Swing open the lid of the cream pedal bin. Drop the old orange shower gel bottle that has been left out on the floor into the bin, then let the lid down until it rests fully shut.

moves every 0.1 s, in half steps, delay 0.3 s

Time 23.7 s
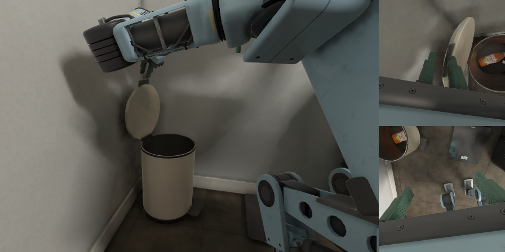C520 R556498437500600500598500519110e630464444 L452526470468582548579551465022e456499369

L537504485502500502500
L558504474502500504500
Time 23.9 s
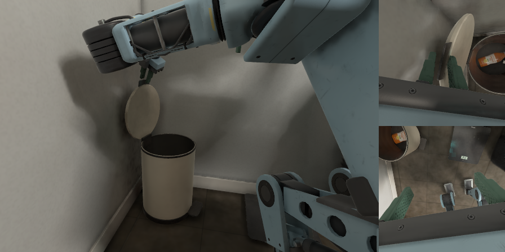C520 R556498437500600500598500519110e630464444 L452529470468582548579551466022e456499369

L575510468502500504500
L579520466502500504500
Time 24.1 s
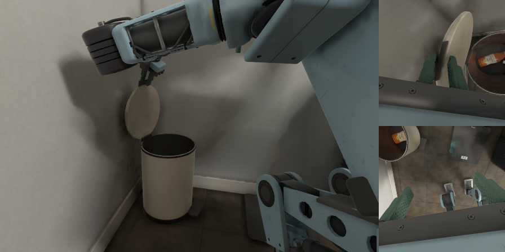C520 R556498438500600500598500519110e630464444 L454531469467582548579552466022e456500368

L579530464502500504500
L577538466502500504500
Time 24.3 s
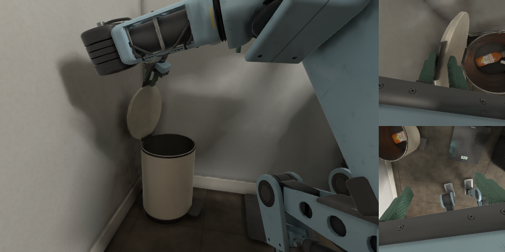C520 R556498437500600500598500519110e630464444 L460531466466581549578553466022e456501367

L575542468504500506500
L573548470504500506500e513528509
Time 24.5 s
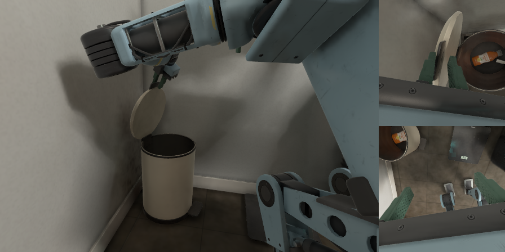C520 R556498437500600500598500519110e630464444 L470534462464579549576556467022e457504366

L569552469502500504500
L566556471502500504500
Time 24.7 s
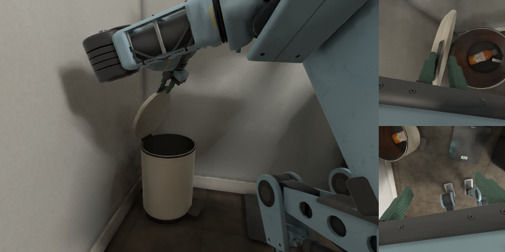C520 R556498437500600500598500519110e630464444 L477537459463578550575557467022e457505366

L562560473502500506521
L548570478502500506500
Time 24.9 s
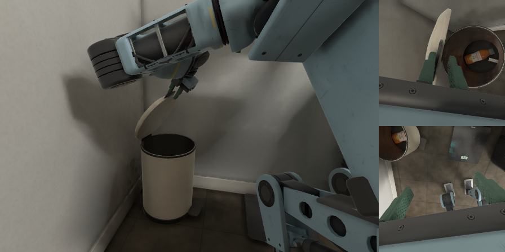C520 R556498438500600500598500519110e630464444 L485542455460576551574560468022e459509367

L535580483504502506540
L525586488504502506500
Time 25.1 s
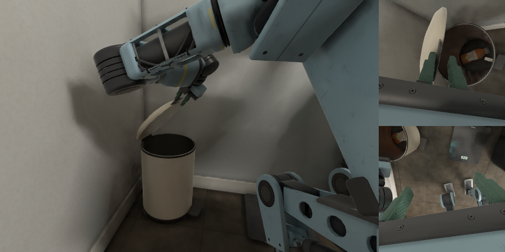C520 R556498437500600500598500519110e630464444 L492549452459575552573561469022e461513368

L519588491504500506529e524536498
L512586495504500506500
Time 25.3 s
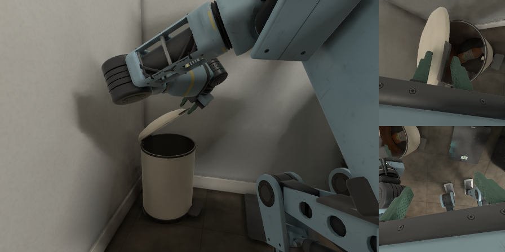C520 R556498437500600500598500519110e630464444 L498556450457574552571563469041e464518369

L510580495502500506500
L506566494502500506500
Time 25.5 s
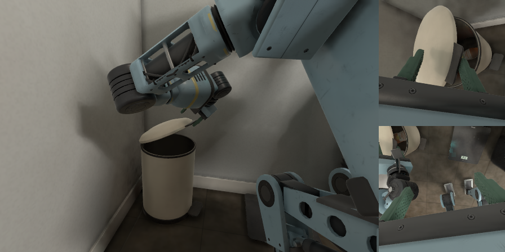C520 R556498437500600500598500519110e630464444 L501568448455571554569566470074e468525368

L504550496
L502534498
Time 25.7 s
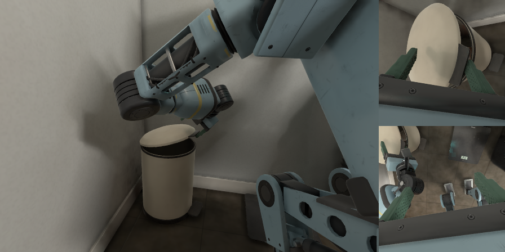C520 R556498437500600500598500519110e630464444 L503577448454570555567568470085e471529367

L500522500500500502500
L500516500
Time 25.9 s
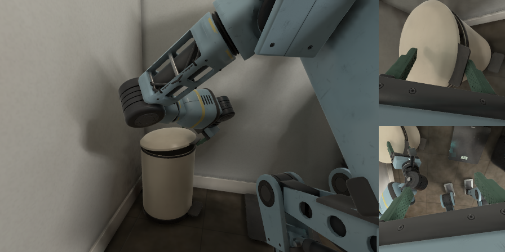C520 R556498438500600500598500519110e630464444 L504584447452568555566569471085e473531367

L500512500
L500508500
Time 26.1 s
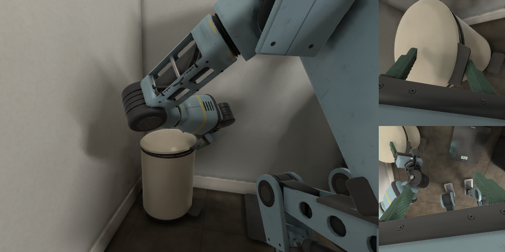C520 R556498438500600500598500519110e630464444 L504587447452568555566570471085e474532367

L500506500
L500506500500500502500
